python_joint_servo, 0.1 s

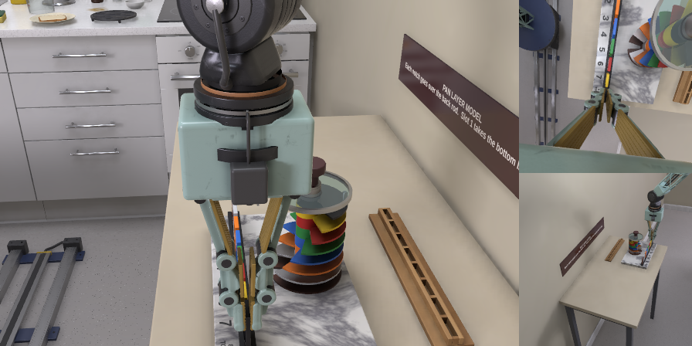R joints 23 43 96 0 42 63, 782 -324 962, 0 0 -100, 100 6 0, 4. Torso joints 145. Base. Camera 779 -788 1377, 3 88 -47, 100 -4 0
arm.servo_j([0.407, 0.742, 1.672, 0.001, 0.728, 1.104])
arm.gripper.move(0.004)
torso.move(0.145)
base.move(0.000, 0.000, 0.000)

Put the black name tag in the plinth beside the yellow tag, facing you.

arm.servo_j([0.407, 0.745, 1.674, 0.001, 0.722, 1.104])
arm.gripper.move(0.000)
